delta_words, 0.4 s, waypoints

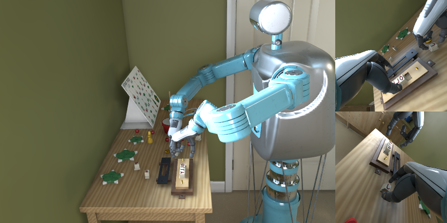R -5 694 1212, 0 100 0, -38 0 -93, 21, tips 15 20 124, 15 70 126, 6 44 74. L 18 631 1045, 0 100 0, 100 0 -8, 37, tips 15 -11 124, 15 -83 125, 6 -43 74. Base. Camera 729, -3 38 92, 100 7 0

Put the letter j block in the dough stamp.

R down 7 tipaway 0 close 10t499506500i500490500m500500500 L right 0 close 1t500500500i500499500m500499500 B500500500
